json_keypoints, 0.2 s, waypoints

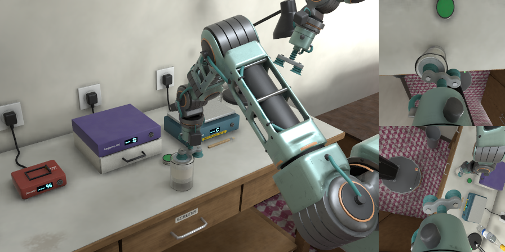R 449 -44 381, 7 41 -91, 81 50 29, 40. L 608 134 99, 1 1 -100, -32 -95 -1, 0. Camera -215 755 760, 70 -53 -48, -59 -81 3
{"right": {"points": [440.0, -93.5, 490.3, 424.4, -59.2, 372.5, 473.3, -29.2, 390.0]}, "left": {"points": [606.8, 132.8, 219.1, 604.4, 124.2, 99.0, 610.8, 143.2, 99.2]}}

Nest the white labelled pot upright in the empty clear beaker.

{"right": {"points": [439.7, -93.6, 490.3, 424.0, -59.3, 372.5, 472.9, -29.2, 390.1]}, "left": {"points": [606.9, 135.5, 217.8, 603.8, 124.4, 97.9, 610.1, 143.4, 97.7]}}
